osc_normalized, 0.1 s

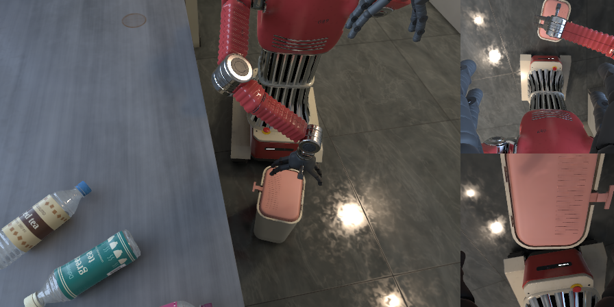R 566 9 422, 0 0 -100, -18 -98 0, 126, tips 19 -93 134, 18 92 135, -18 92 135, -18 -92 135. L 537 86 1045, 0 0 -100, 0 -100 0, 126, tips 18 74 147, 18 -74 147, -18 -74 147, -18 74 147. Camera 1195 -260 1479, -56 1 -83, -3 100 3

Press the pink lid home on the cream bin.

[0.000, 0.002, 0.005, 0.000, 0.000, 0.000, -1.00, 0.000, -0.009, -0.006, 0.000, 0.007, -0.006, 0.000, 0.007, -0.006, 0.000, -0.010, -0.006, 0.000, 0.000, 0.000, 0.000, 0.000, 0.000, -1.00, 0.000, 0.000, 0.000, 0.000, 0.000, 0.000, 0.000, 0.000, 0.000, 0.000, 0.000, 0.000]
